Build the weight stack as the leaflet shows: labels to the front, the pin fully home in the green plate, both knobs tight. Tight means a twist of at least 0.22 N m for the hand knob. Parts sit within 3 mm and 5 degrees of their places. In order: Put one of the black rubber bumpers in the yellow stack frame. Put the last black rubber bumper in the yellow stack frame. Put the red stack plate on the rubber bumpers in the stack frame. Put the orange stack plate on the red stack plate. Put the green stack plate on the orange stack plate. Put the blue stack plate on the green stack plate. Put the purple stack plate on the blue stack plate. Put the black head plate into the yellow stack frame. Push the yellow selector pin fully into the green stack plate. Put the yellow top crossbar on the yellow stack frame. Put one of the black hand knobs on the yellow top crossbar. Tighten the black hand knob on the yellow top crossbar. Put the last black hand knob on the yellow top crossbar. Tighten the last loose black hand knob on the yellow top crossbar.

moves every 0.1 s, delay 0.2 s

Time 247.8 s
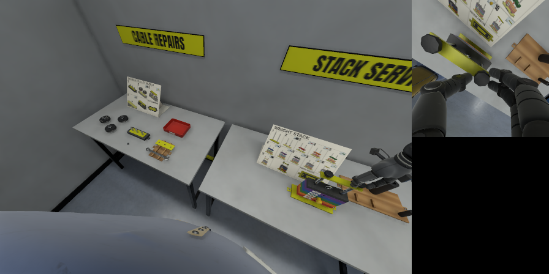C549 R672648314500600500599500512030t500473676i515525678m485526678e692526214

R498499500500542499500t500510495i500493496m500493496
R498499501500546499500t500517491i500487494m500487494
R499498500500547500500e501506499
R499498500500547500500t500518493i500484495m500485495
R498497500500547500500i500485495
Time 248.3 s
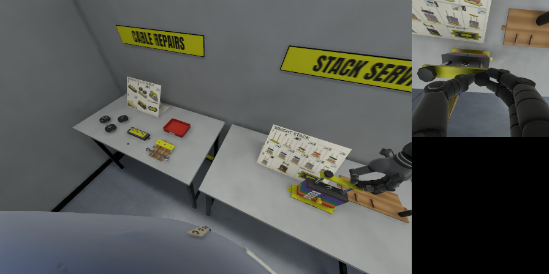C549 R672648315500600500587500451022t500478676i515522678m485523677e692528214

R498497500500547499500e501504498
R499498500500547499500
R498497500500547500500
R498497500500547500500e501504497
R498498499500547500500
